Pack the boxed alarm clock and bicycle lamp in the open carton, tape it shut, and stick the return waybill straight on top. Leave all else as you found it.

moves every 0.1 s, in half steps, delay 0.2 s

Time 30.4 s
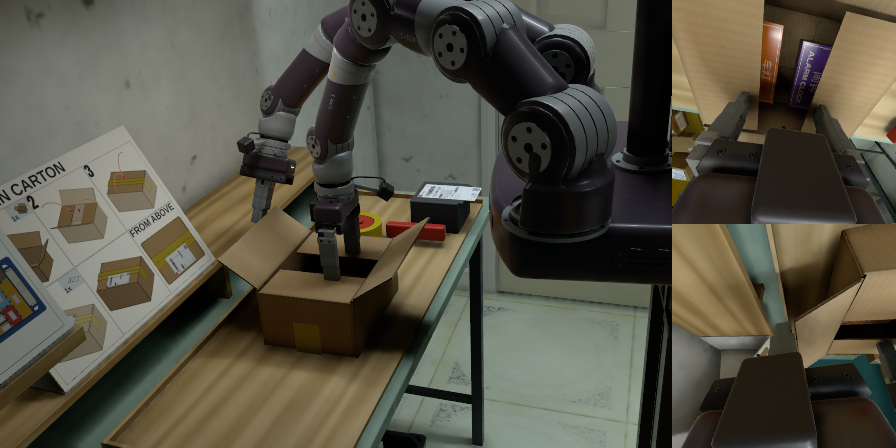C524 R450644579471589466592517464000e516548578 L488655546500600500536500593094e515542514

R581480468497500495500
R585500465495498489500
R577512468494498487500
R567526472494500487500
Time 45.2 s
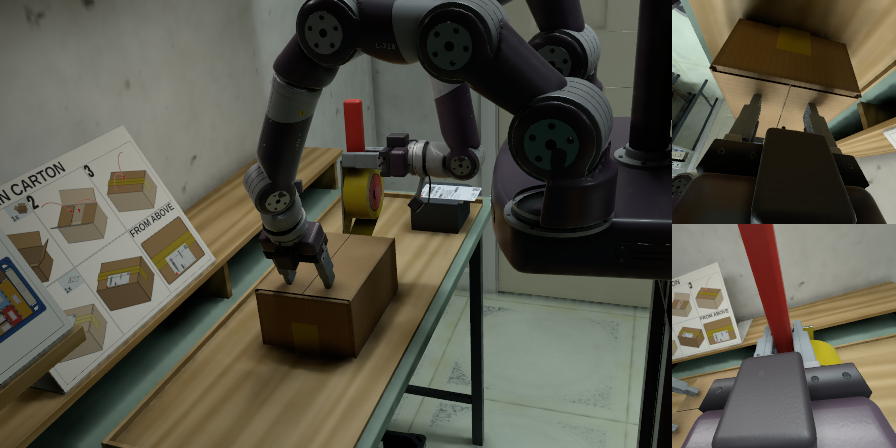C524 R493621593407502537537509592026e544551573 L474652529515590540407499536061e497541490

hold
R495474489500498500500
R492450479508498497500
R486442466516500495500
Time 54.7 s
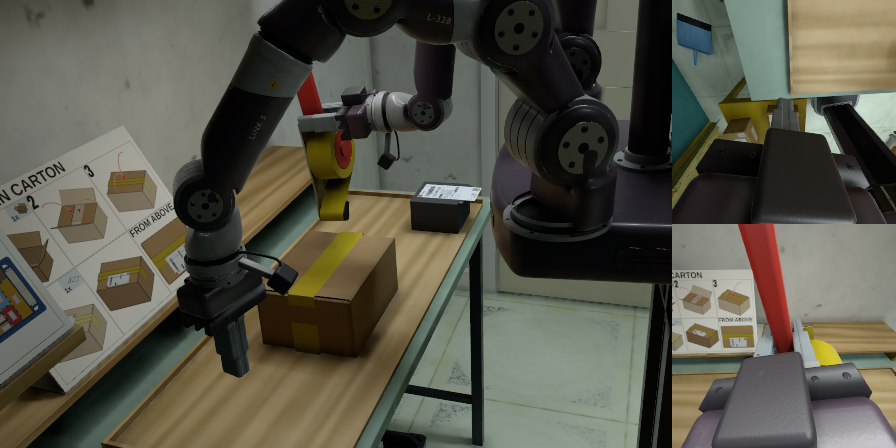C524 R477596574410515540540492591026e548521550 L457632437500600500559500581000e504524447

R502536541448520497500
R501536539448522497500
R503536538448526497500
R504536540450528499500
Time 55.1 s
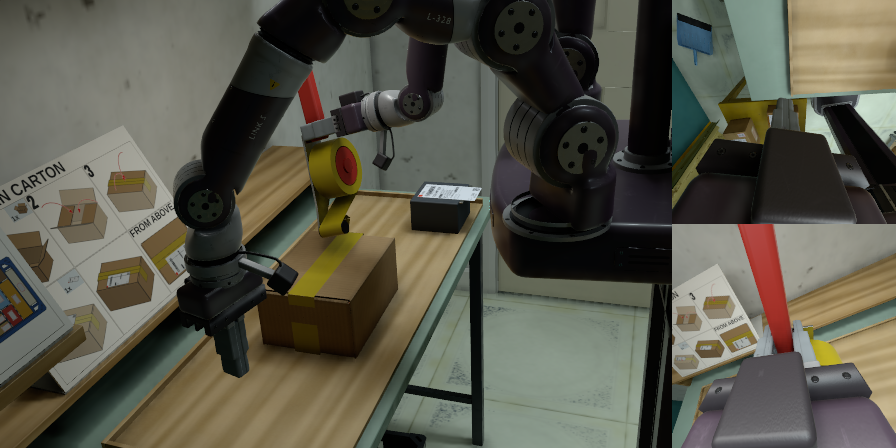C524 R477605583416534543552527581026e548520555 L457632437500600500559500580000e504524447

R507538538452528499500
R509538537452530499500
R512538537452532499500
R512538537454534498500
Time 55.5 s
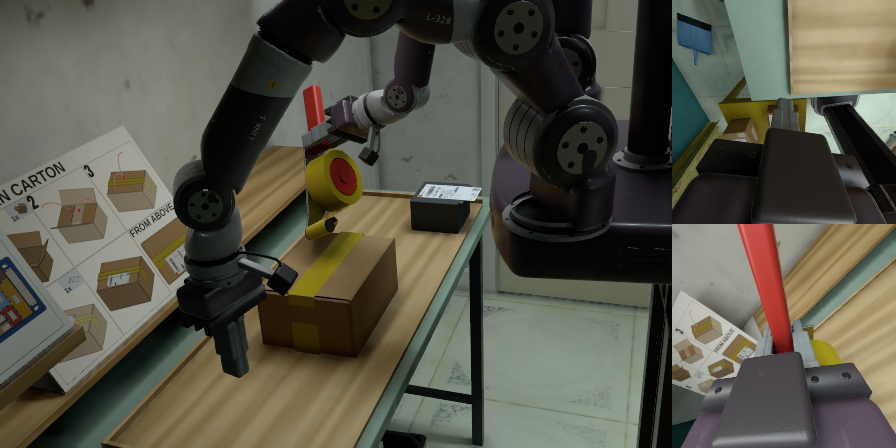C524 R477614592426551543567553552026e546521560 L457632437500600500559500580000e504524447

R515538535454536498500
R518538536457536499500
R522536535457538499500
R524536534458540498500
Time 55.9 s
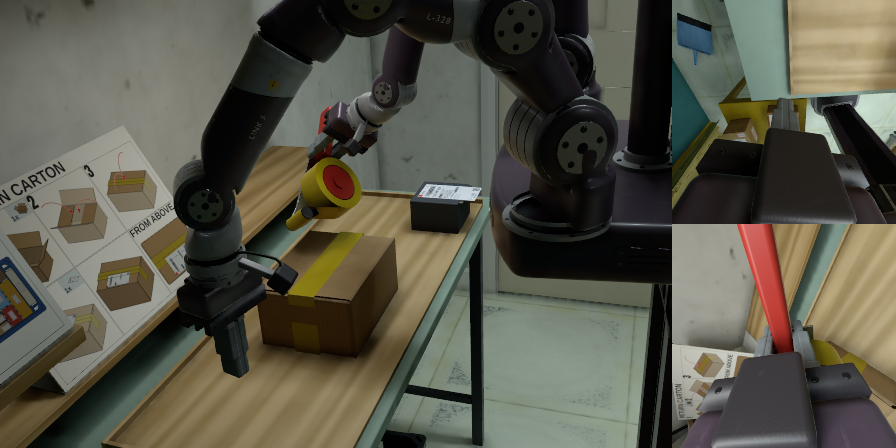C524 R479623600437566541575564512026e544523565 L457632437500600500559500580000e504524447

R527534535460542500500
R530536536461542499500
R532536536461544499500
R534536535463546497500
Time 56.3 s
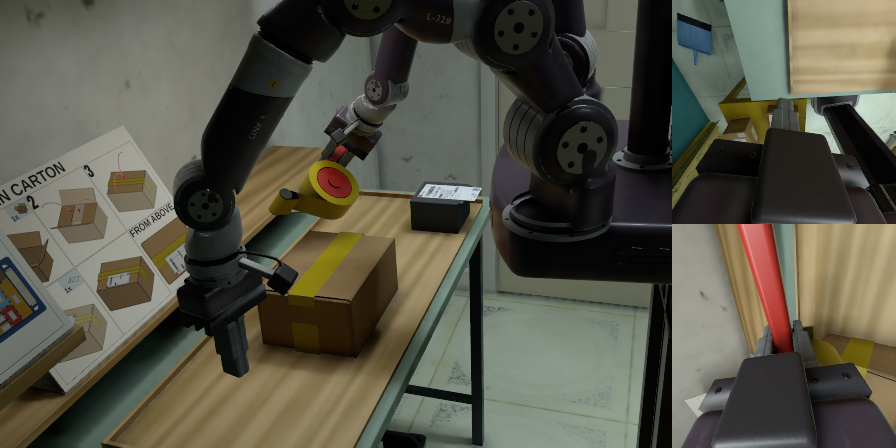C524 R485632608450578537573561469026e543526571 L457632437500600500559500580000e504524447

R536540531465546496500
R536544527466546498500
R537548521467546497500
R538552516467546497500
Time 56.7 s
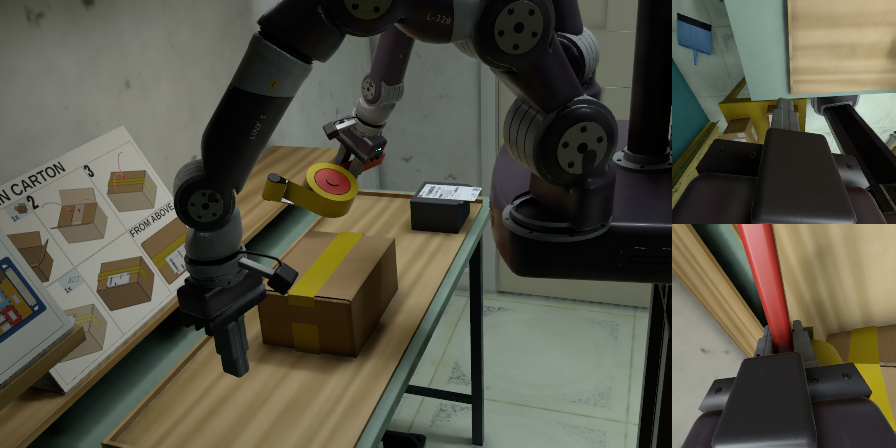C524 R492642615463588530556546431026e542531579 L457632437500600500559500580000e504524447

R536552513469548496500
R538548511471550492500
R540542510473550491500
R540540510474550493500
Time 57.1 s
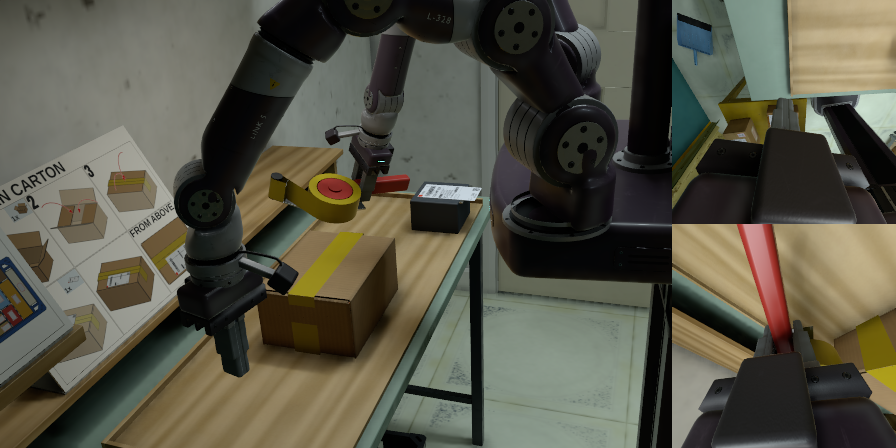C524 R500654618477595520527526407026e536536589 L457632437500600500559500581000e504524447

R541532512477550493500
R542528511479550490500e499524543
R545524512481550486500e504514514 Le493498500
R546526513485552484500
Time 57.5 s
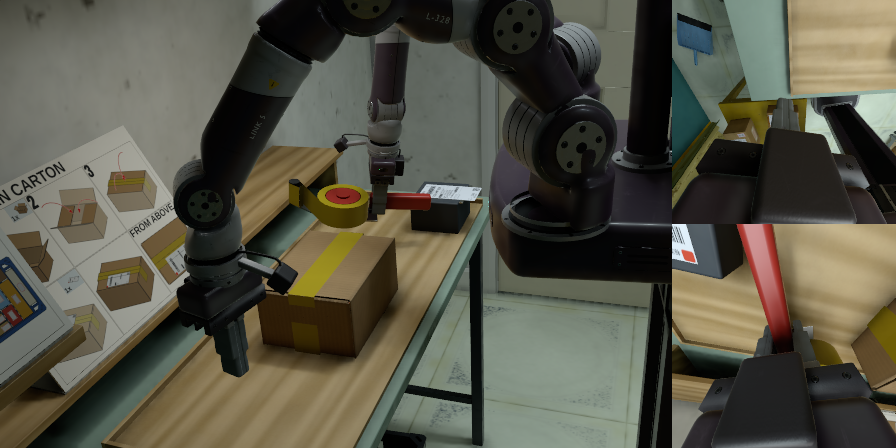C524 R509663620489599508491507401026e532540600 L457632437500600500559500580000e504524447

R526550507490532492500
R507574503497510499500
R498562501
R496534500
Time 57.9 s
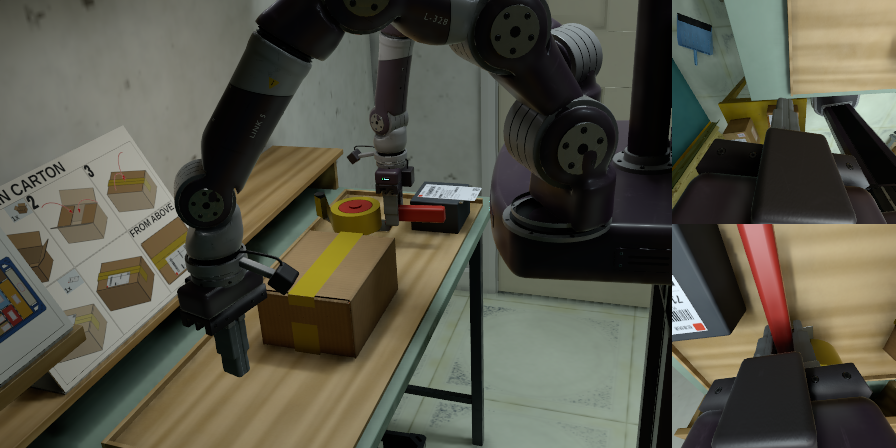C524 R516675622500600500467500406026e532552605 L457632437500600500559500581000e503524447

R497512499
hold
hold
hold
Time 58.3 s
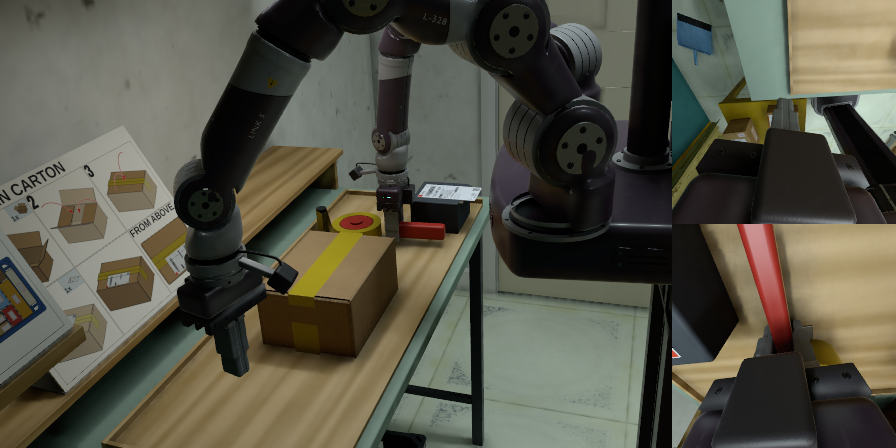C524 R515681622497600502467501406026e532557606 L457632437500600500559500580000e503524447

R501488497 L505502527501478494510
R501476497 L510506553504456488514
R498456501 L512506564505450485500
R498440501502498503500 L512506564503448486506
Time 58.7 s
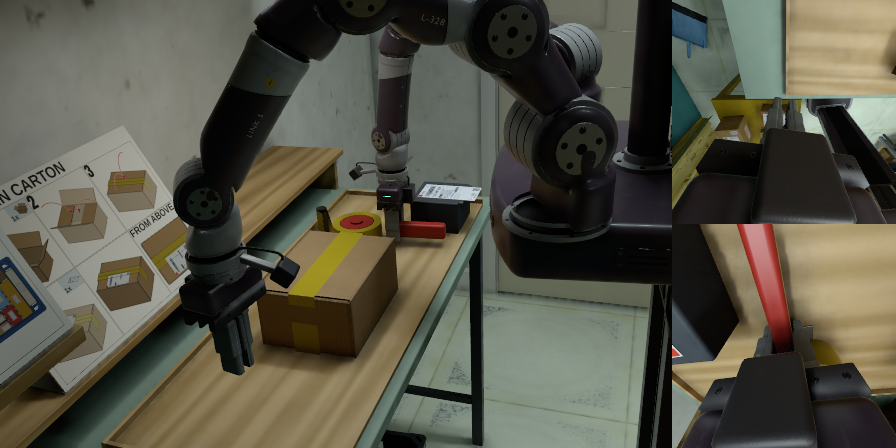C524 R516679622499600501467501405026e532555606 L458632443504600502546497589014e502525450

R497422502507490503500 L513506565503448486500
R490412504512478504500 L513508565505448485507
R484428508517464508500 L510506565506448487500
R479454511521454510500 L510506565506448487507
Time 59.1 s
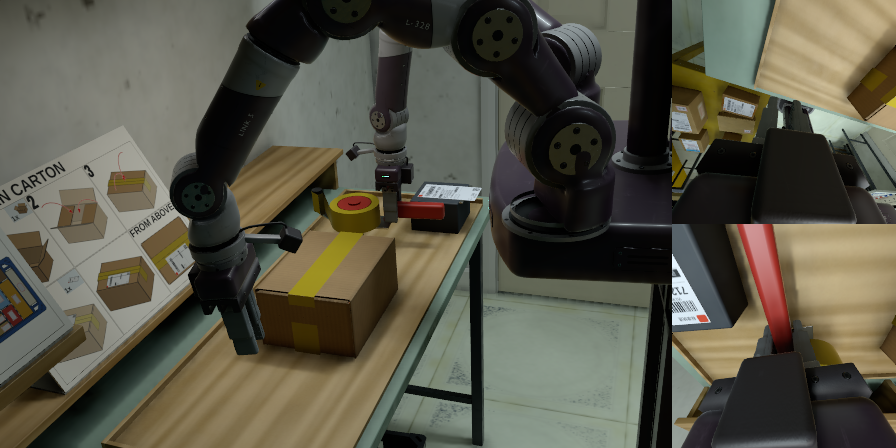C524 R514664623497600506476505403026e534541601 L460634458513599507508492599027e499527456

R477470512524450511500 L509506567505448485500
R479478511524450511500 L509506567505448485507
R482482509524450511500 L509506567506446487500
R482482509525450510500 L508506566504446488506
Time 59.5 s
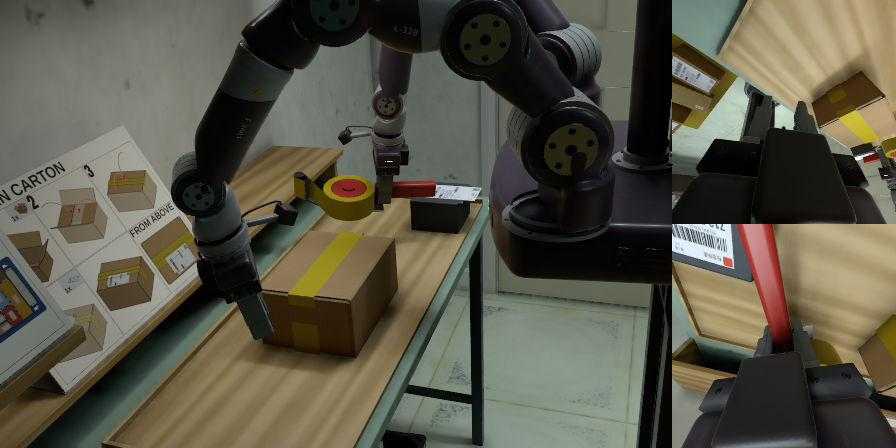C524 R509657626486597520511522403026e539537594 L461636472519597516468490594041e497529461

R484482508526450507500 L508506566504448488500
R484480508526452507500 L508506566506448487507
R484478508527452509500 L507506567506448487500
R484472505529452508500 L507506567506448487507
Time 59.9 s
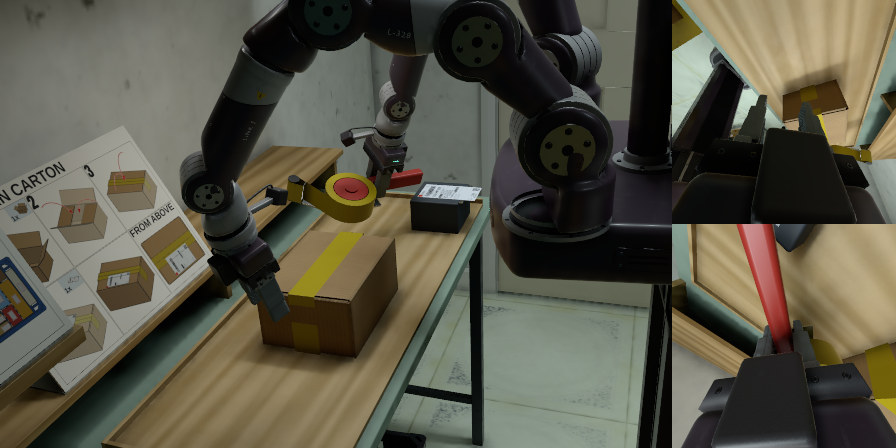C524 R505653629471591531544541420026e549542584 L463638487520594527433493574054e496531466

R485466502530454507500e537512472 L509508567506448487500
R484462501530456507500e524496485 L513510570505450490500
R485454502536454505500e517486489 L517516575503466493500
R486450500537456503500e512478493 L524520579502482496500
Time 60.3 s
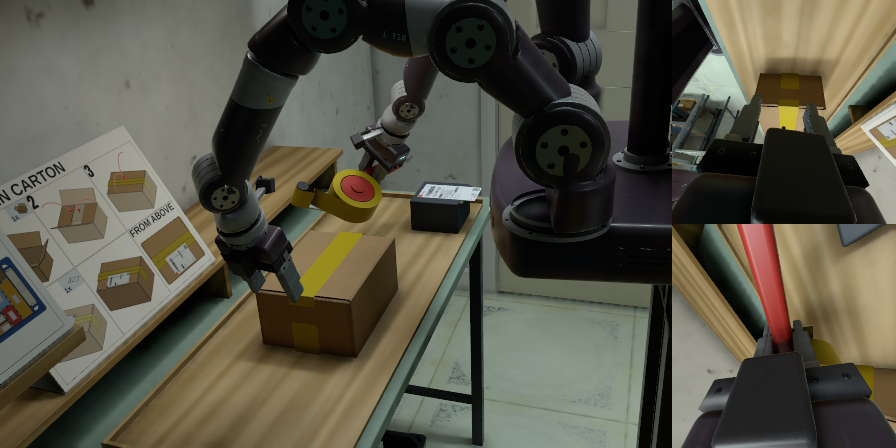C524 R501646630455581538565558451026e558545577 L465640502517591537410499544061e496533472

R485448495537458503500 L530526585
R487448487537458503500 L535530585
R487442487538458504500 L532532572
R489442486540460503500 L525530558
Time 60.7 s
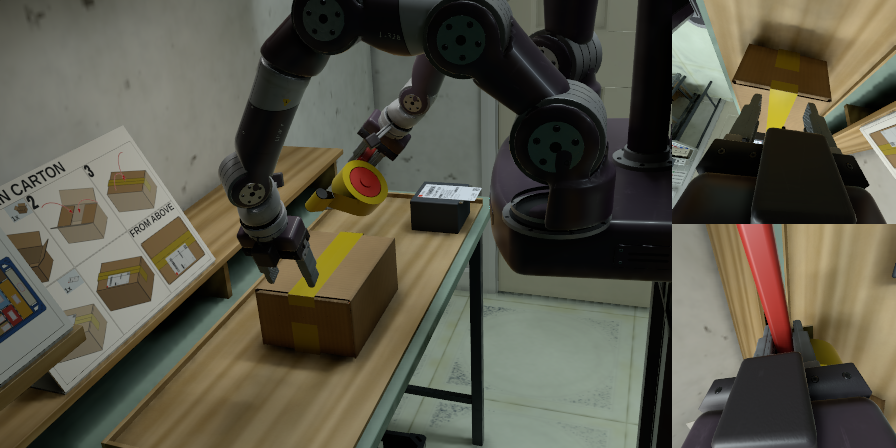C524 R498636630441569543574567493026e561540575 L471646521516591539407501536061e498536484

R489444483543462504500 L515530535
R490448480544464505500 L508528516
R492456477544466505500 L503518505
R495464473545468504500 L503508501501500502503
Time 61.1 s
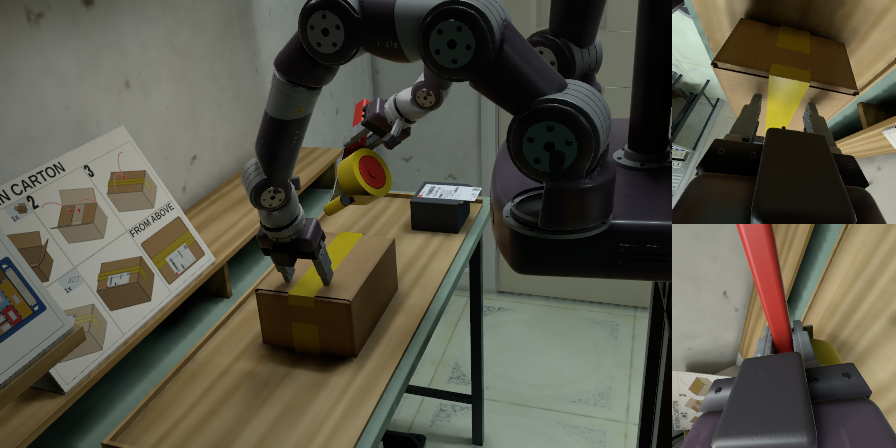C524 R495624627427553545568564536026e564536572 L474652530516591539407501536060e498542490

R495472465547472503500 L503508501500500500500
R493478459548474505500
R495482451548474505500
R497486443549476507500
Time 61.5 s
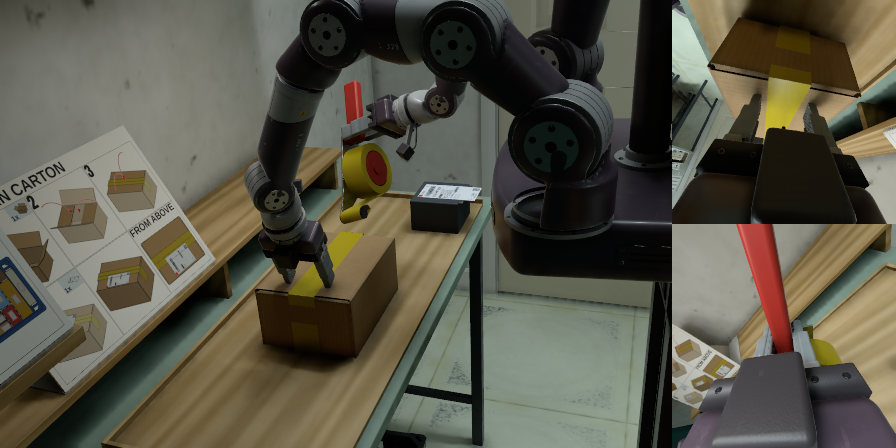C524 R494618620417534544555545570026e564536572 L474652530515591539407500536062e498542490

R499484439550478508500
R503488437549480509500
R503508437535486514500
R502530440520490516500
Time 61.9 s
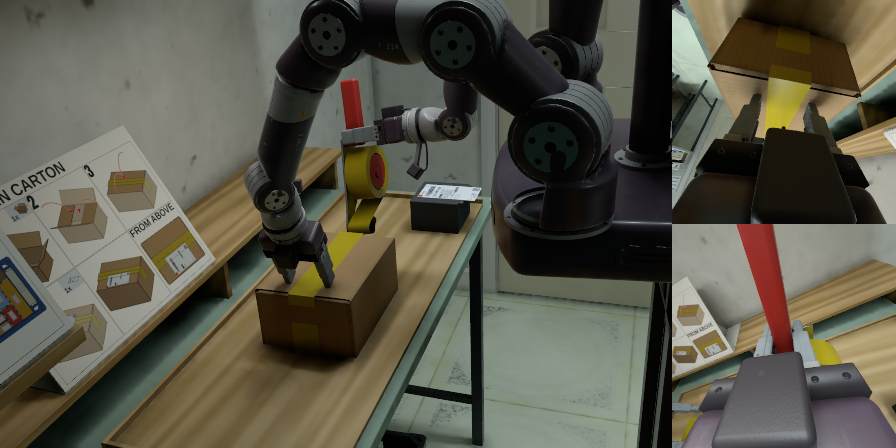C524 R494615607409514539541516590026e559541574 L474652530515591539407500536062e498542490

R501524461
R502508485502498503500
hold
hold
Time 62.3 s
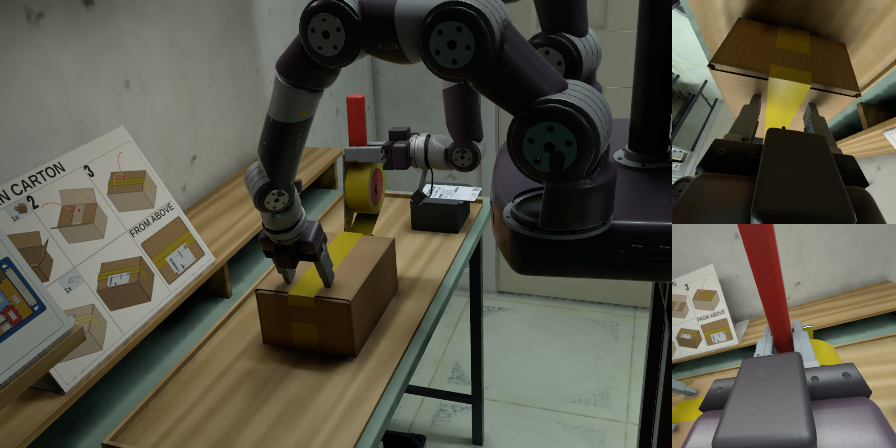C524 R495620598407504536536511593026e552550575 L474652530515591539407500536062e498542490

R494500490501500497500e485498498
R488504477e468500494 Le497506502
R488504474e469502489 Le498508501
R492500479e478500488 Le500508500
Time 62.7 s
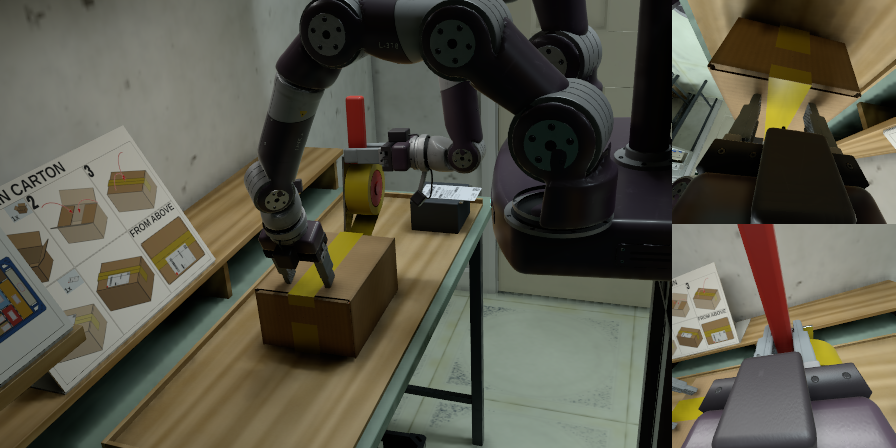C524 R493621596407504536536510593026e548550575 L474652530515591539407500536062e498542490

R497498488
hold
hold
hold
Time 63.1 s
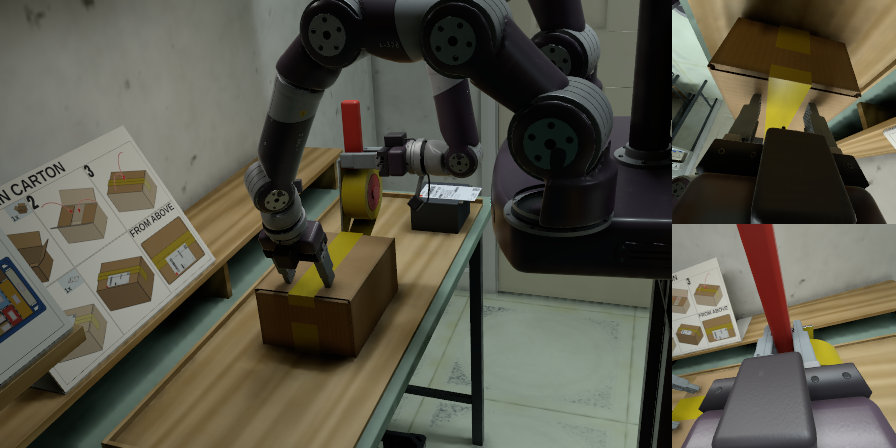C524 R492621594407504536537509593026e545550573 L474652530515591539407500536062e498542490

R495474489502500499500
R492450479510500496500
R488442465517498494500
R482444457523498492500
R479456447530498491500
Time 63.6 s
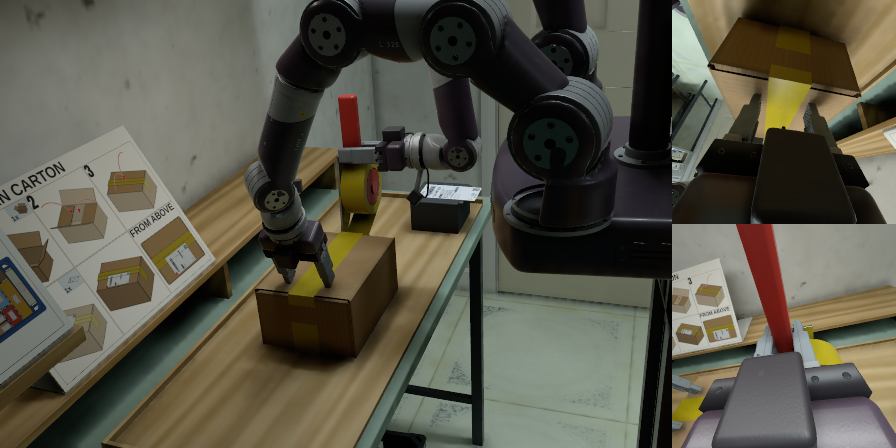C524 R491615591407506537537502593026e546542567 L474652530515591539407500536062e498542490

R475468442534498490500
R474480436533498489500
R471490428533498489500
R469500420535498488500
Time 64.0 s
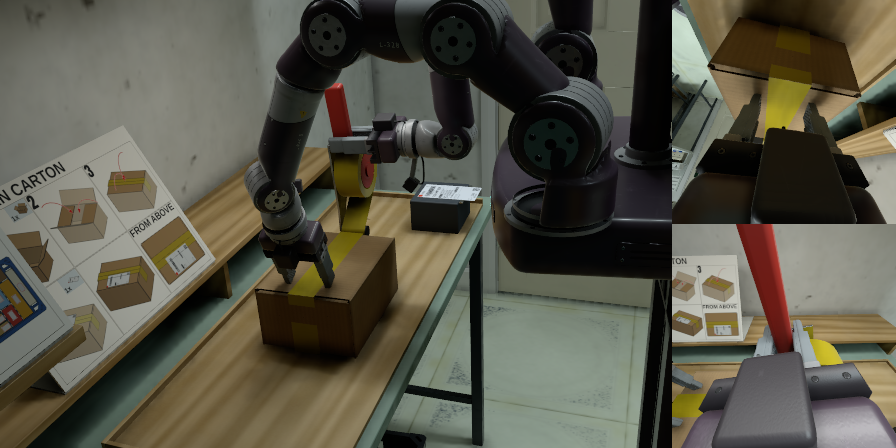C524 R487607579408505538536477590026e545536554 L474652530515591540407500536062e498542490

R467510414533498489500
R465514411529498489500
R468518416522498491500
R481514448513498494500
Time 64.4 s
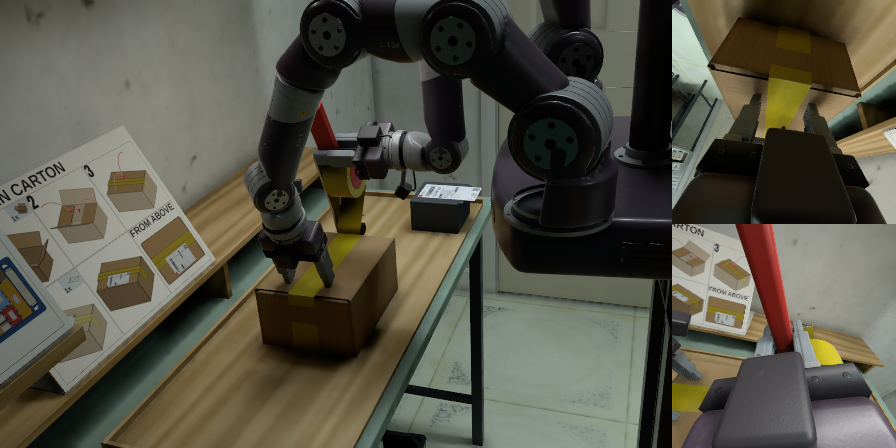C524 R480608562408503539533450580027e541539538 L474652530515591539407499536062e498542490

R494506483
hold
hold
R497502495e489500493 L491482470e498508501
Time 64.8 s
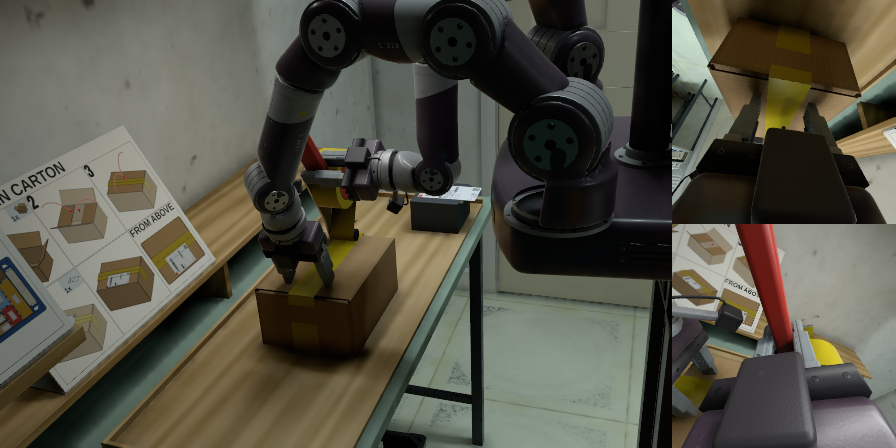C524 R476610552408503539530441575026e540540533 L474652530515591540407499536062e498542490

R494504487497500499500 L478456438
R494506480 L469448418
R494504475498498501500 L469458410500502500497
R489508464502498499500 L470466412500504500500
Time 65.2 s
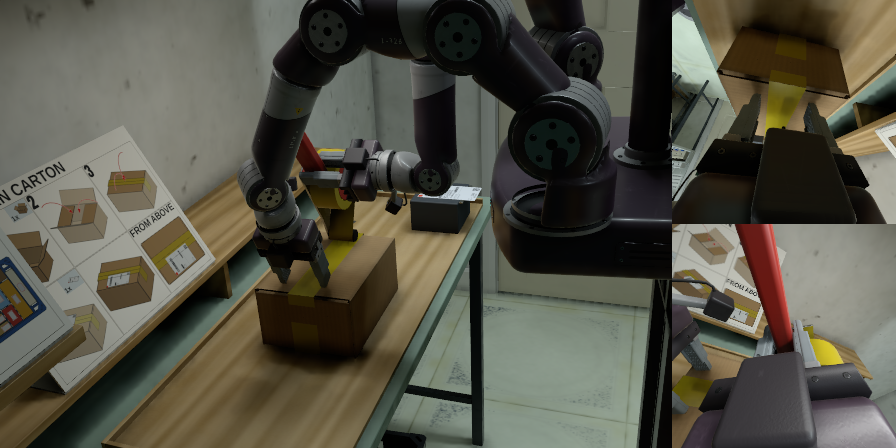C524 R475610550408503540530439574026e539541530 L471647522515591540407500536063e498537482

R483510454505500497500 L475472416498510501494
R480512446505500497500 L483478421497528507500
R478512443505498497500 L488484425496546512493
R477510441505498497500 L493488429495552515500
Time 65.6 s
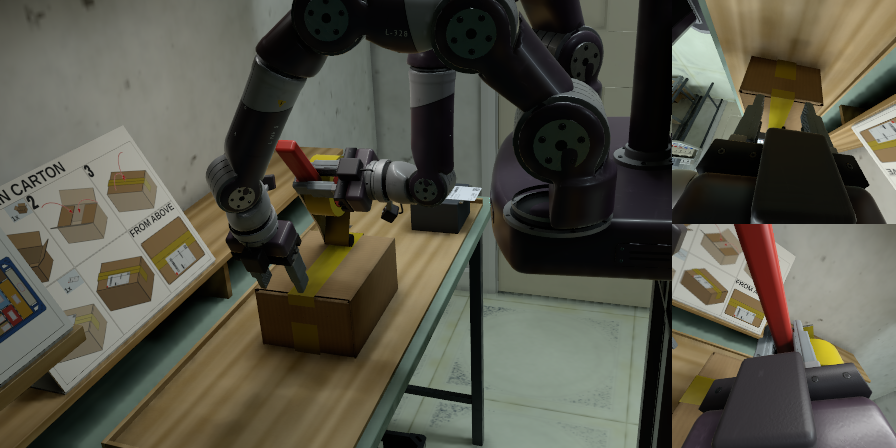C524 R472612541408503540528434570026e538543524 L465640503516591539409499541054e497533471

R476508440503498498500 L497490431495554515493
R479506440502498499500 L497490431495554515500
R479506440502498499500 L494490430494554516494
R479508440502498499500 L495490432494554513500
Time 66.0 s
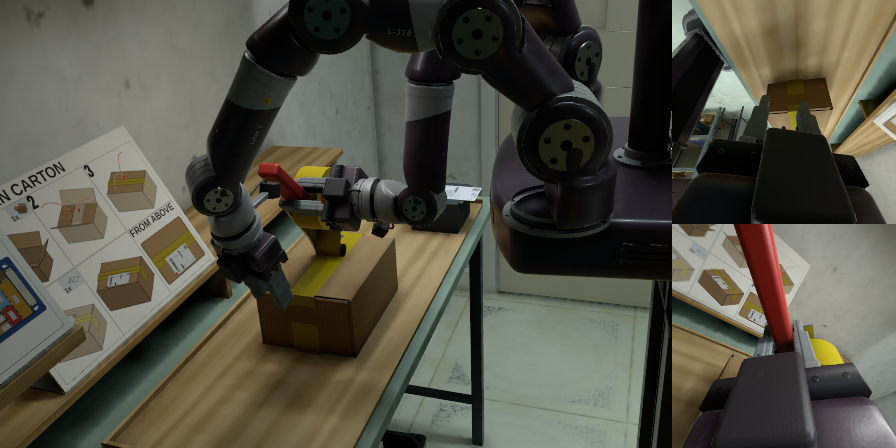C524 R466614528408503540526429565026e538547516 L463638488519593530431491572040e497531465

R479508440502498499500 L495490432494552513493
R479506440500498500500 L495490432495552515500
R477506441500500500500 L495490432495554515493
R479506440502500499500 L494490430495554515500
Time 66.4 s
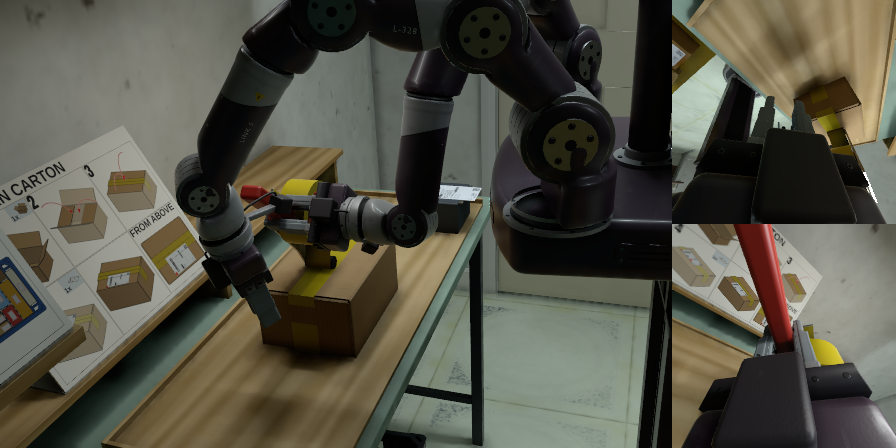C524 R461615515408503540525425561026e537552509 L461636473519596519464488593027e498529460

R479506440502498499500 L494490430494554516494
R479506440500498500500 L495490432494554516500
R479506440500498500500 L493488433494554513494
R481506448502498499500 L493490433494554513500
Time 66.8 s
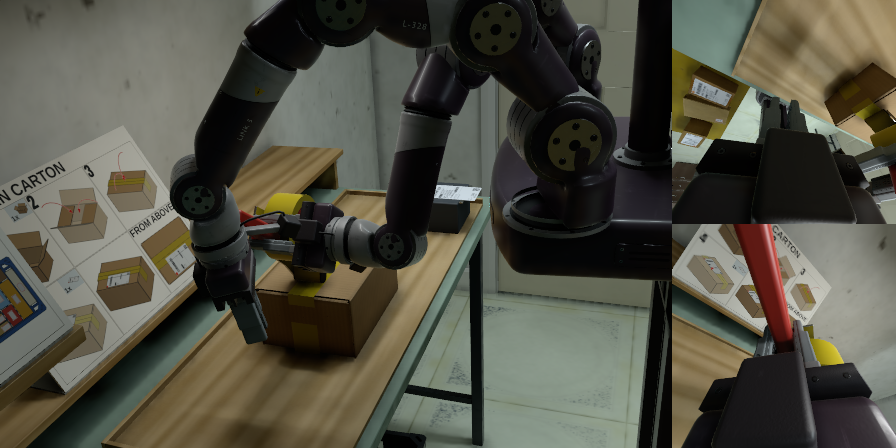C524 R456617501409503541523422558026e536558502 L460635458513599510504490599014e500527455

R486506459503498498500 L493490433495552515494
R490512469502498499500 L493488433495552515500
R493518478502498499500 L494488438494550513500
R498516489 L497490462495532510500
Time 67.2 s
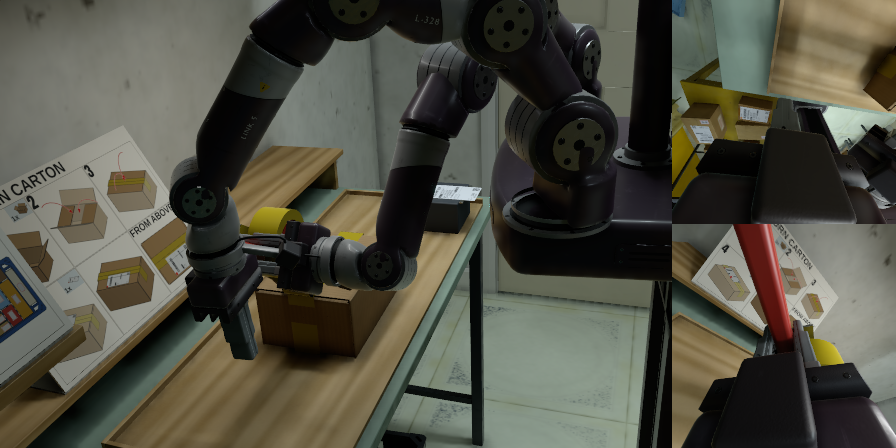C524 R452619490409503540522419555026e536565498 L458633444505600503542495590000e502525449

R502514499 L501496487
L502498499498502501500
hold
hold
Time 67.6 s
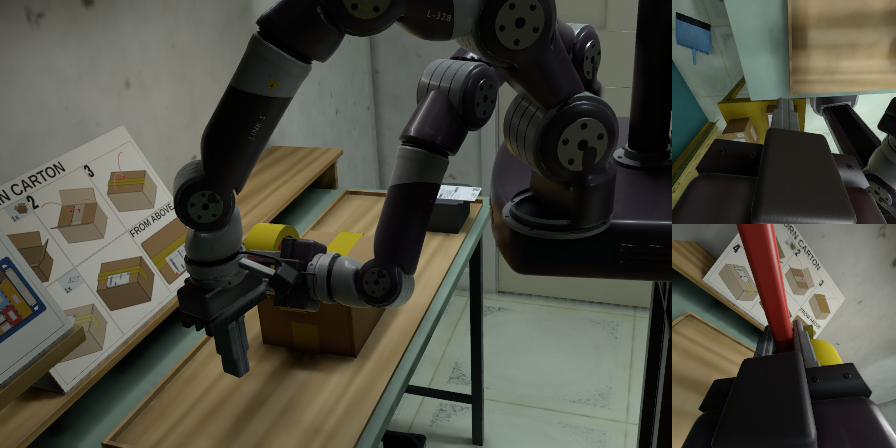C524 R451623488408503540521419555026e535569497 L457632437500600500559500581000e504524447

hold
Le504510500
Re491496489 L504496502
Re486490485 L504496502
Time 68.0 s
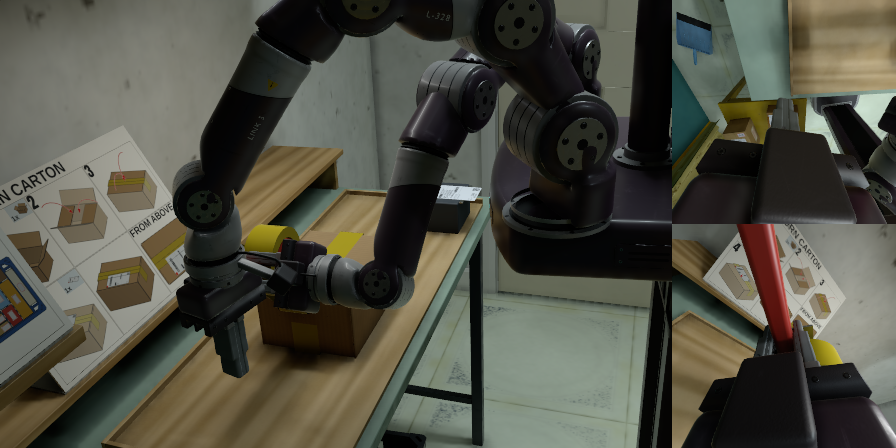C524 R451623488408503540521419555026e535569497 L457632437500600500559500581000e504525447

R501494502e480484480 Le497502499
Re478482476 Le497506499
R503500501504500500500
R506510494513502494500e495512489 Le499504498
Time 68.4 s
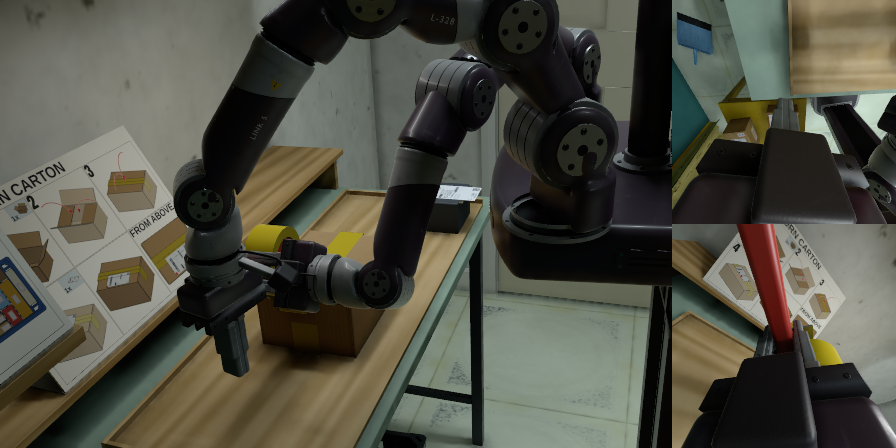C524 R451623488408503540521419555026e533566494 L457632437500600500559500581000e505525448

R505522490521502492500
R504532491519500493500
R502538496513500494500
R503538501508500497500
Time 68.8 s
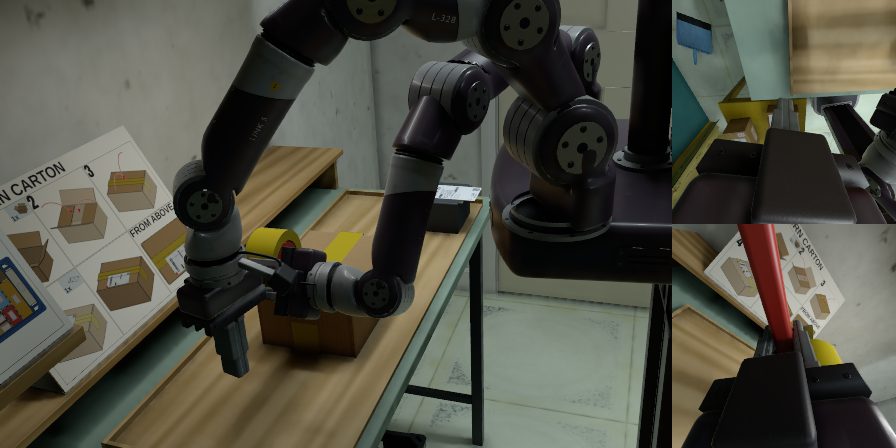C524 R451627486409503541519414548026e532571492 L457632437500600500559500581000e505525448

R504536502
R505534504
R505532504
R505532504
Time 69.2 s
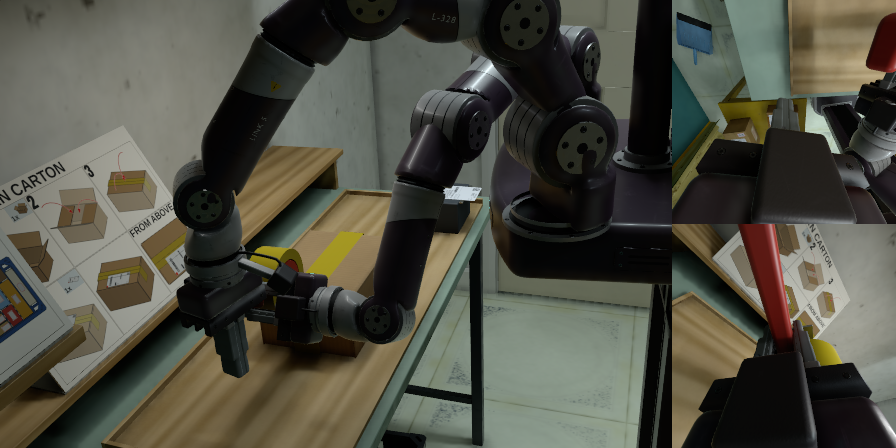C524 R451636485409503541518413545026e532580492 L457632437500600500559500581000e505525448

R502530503
R502518503
hold
R504496502502500499500
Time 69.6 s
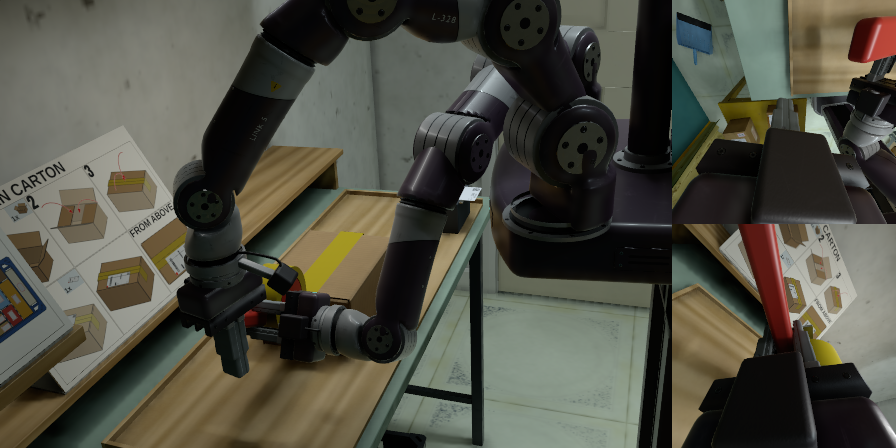C524 R451643485409503541518413545026e533587493 L457632437500600500559500581000e505525448

hold
hold
hold
hold
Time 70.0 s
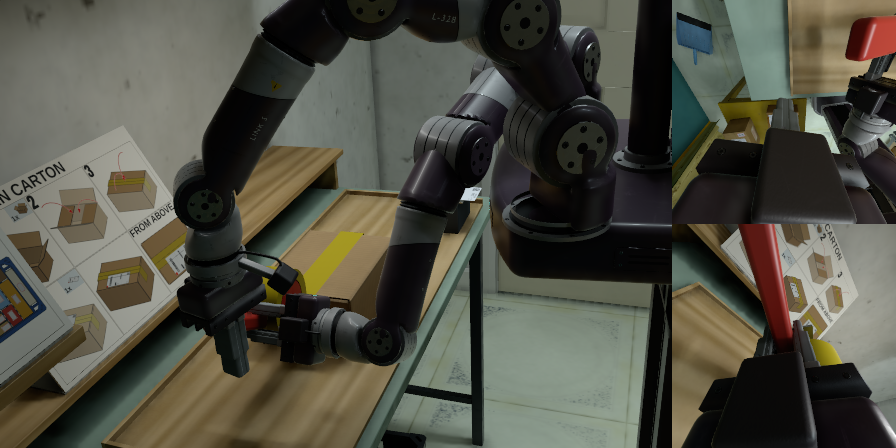C524 R451643485409503541518413545026e533587493 L457632437500600500559500581000e505525448

R508482516490500506500
R515468531478500509500
R517462539473500510500
R518462540473502510500
R518462540476502511500
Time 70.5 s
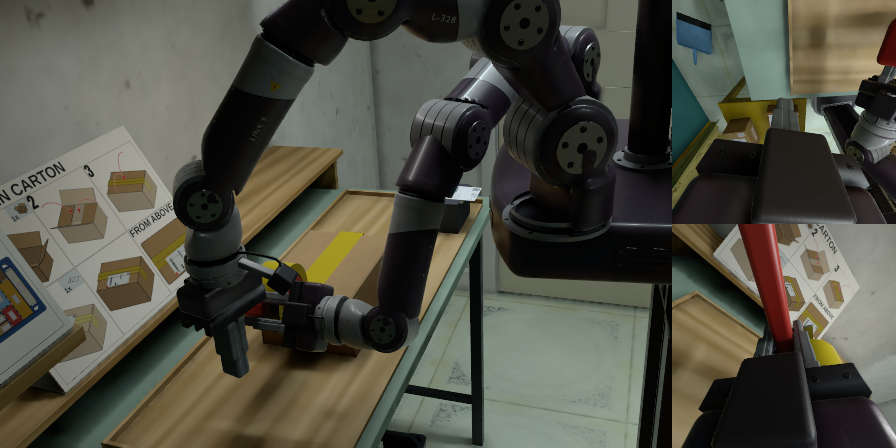C524 R453638490408504540522422558026e532578494 L457632437500600500559500581000e505525448

R516464537478502509500
R511476524487502506500
hold
hold
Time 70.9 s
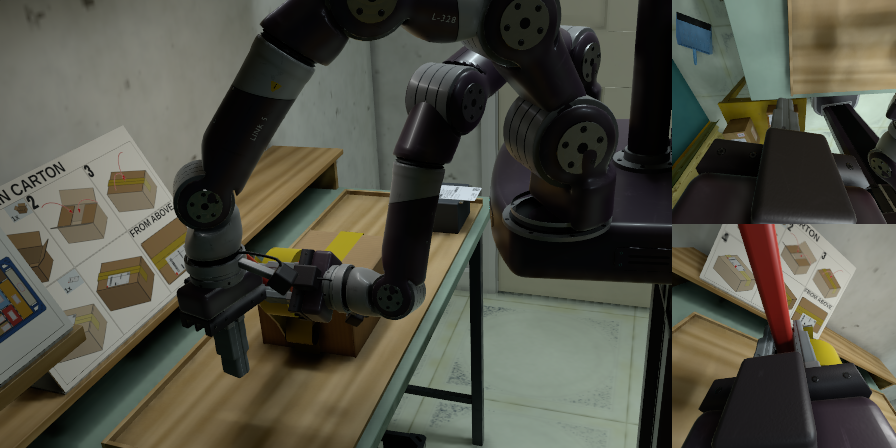C524 R455631497408505539527435571026e531568496 L457632437500600500559500581000e505525448

hold
R506492510502502499500
R508486516500502500500
R509486518500502500500
R508486516499502498500
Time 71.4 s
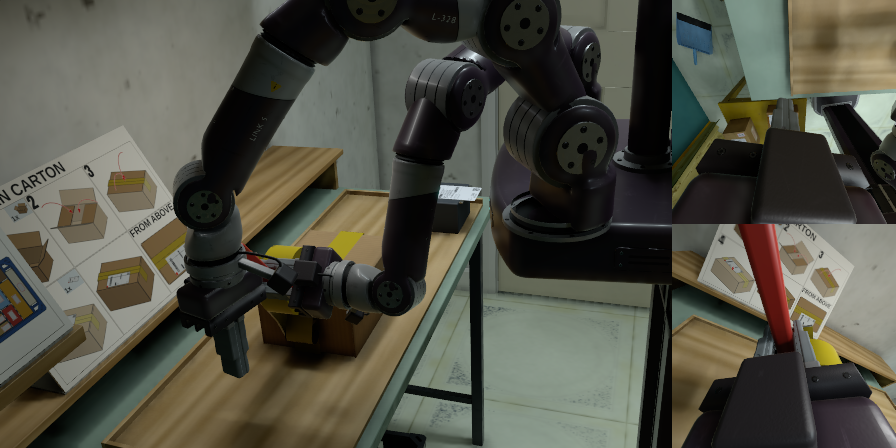C524 R456630497408505540528436572026e531566496 L457632437500600500559500581000e505525448

hold
R504496507
hold
hold
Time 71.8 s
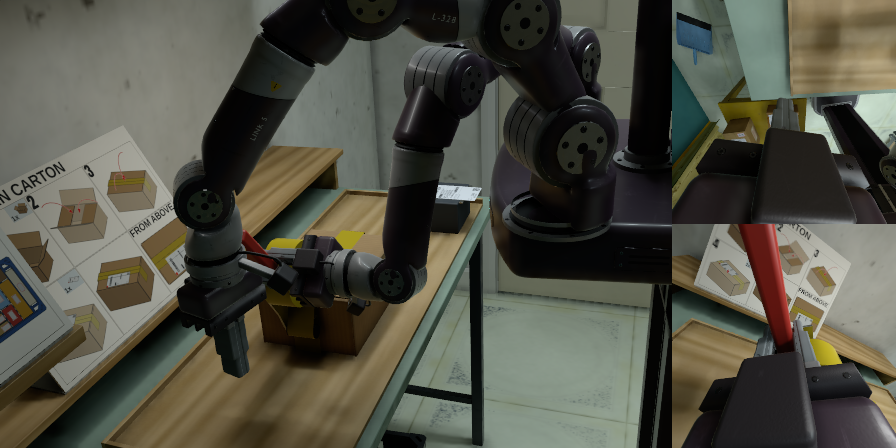C524 R456628499408506540528438573026e531563497 L457632437500600500559500581000e505525448

R492462477510502496500
R483426454511502495500
R489398467503500498500
R500392504495500503500
R503398546495502508500
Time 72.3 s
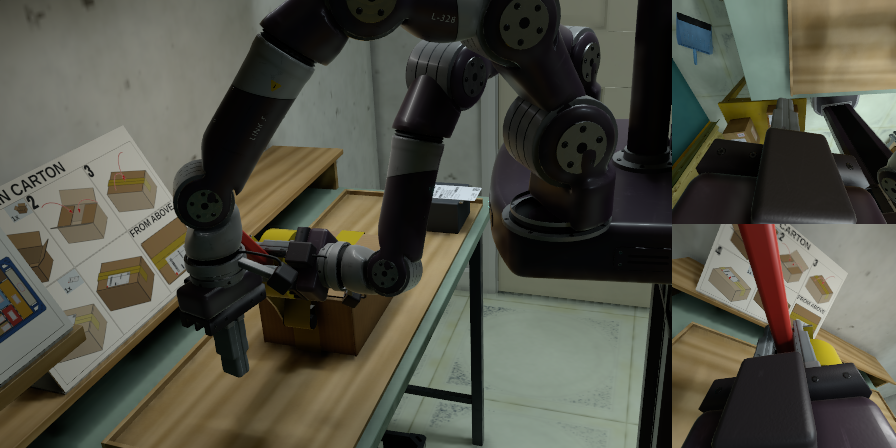C524 R454619494409506541527435570026e533554496 L457632437500600500559500581000e505525448

R500416578496502509500
R498436598498502511500
R498454610499504510500
R505464613501504509500
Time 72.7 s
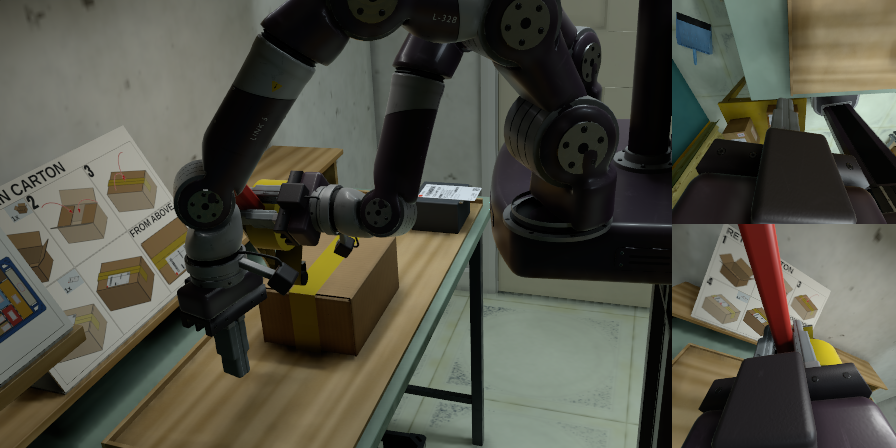C524 R454599505409503541530439573026e534538506 L457632437500600500559500581000e505525448

R512470613498504508500
R521474612495502508500
R530478611494500506500
R541482609493500504500
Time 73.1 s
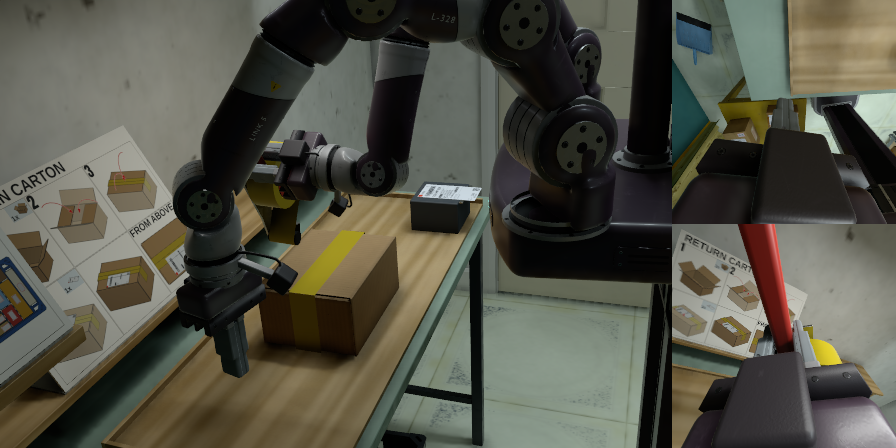C524 R454592529409498542535443574026e532530520 L457632437500600500559500581000e505525447

R548486607489500502500
R557490601487500501500
R565496596481502500500
R567506590469504500500
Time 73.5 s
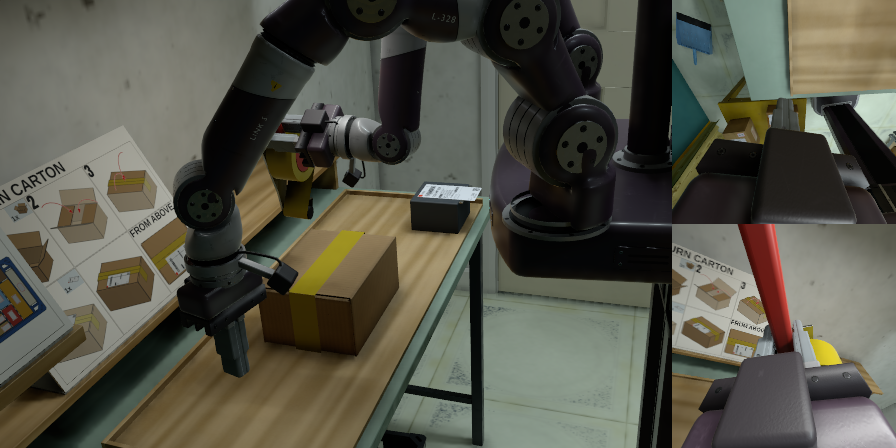C524 R463589552408499540535450579026e534523535 L457632437500600500559500581000e505525447

R563516585458508498500
R548526576453512497500
R532530565450516499500
R518534555450520499500
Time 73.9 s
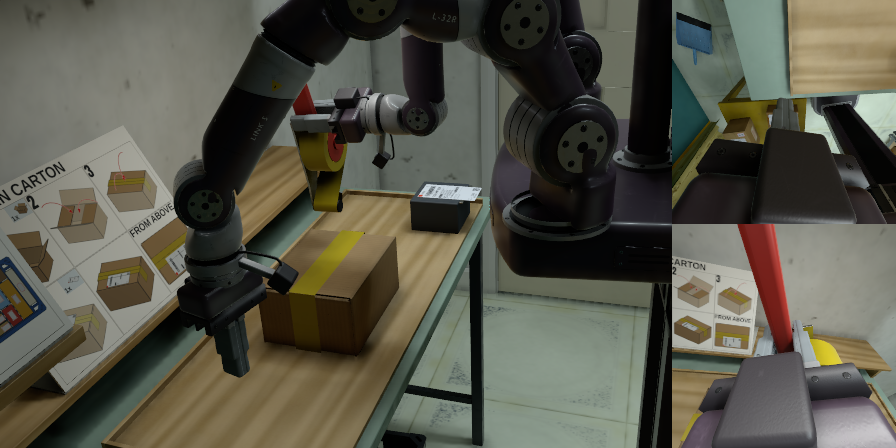C524 R476592571410511541537473589026e539518548 L457632437500600500559500581000e505525447

R511534547450522499500
R510534546450524499500
R509534544451526500500
R509536544451528500500
